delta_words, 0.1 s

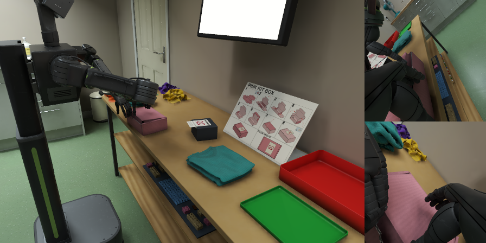R -235 513 1346, 10 98 14, 59 -18 79, 81, tips 13 -7 104, 18 86 105, 3 86 105, -11 87 102, -23 86 87. L -349 551 1383, 9 99 -6, -66 10 75, 81, tips 13 12 103, 17 -89 104, 3 -91 104, -10 -94 100, -23 -90 84. Base. Camera 1379, 0 40 92, 100 0 0

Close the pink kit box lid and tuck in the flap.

R right 1 down 2 near 1 tipnear 1t500501501i500500500m500500500r500500500l500500500 L left 3 down 11 away 2 tipaway 1 tipleft 3 close 1t500500500i500499499m500500500r502532504l497500500 B500500500
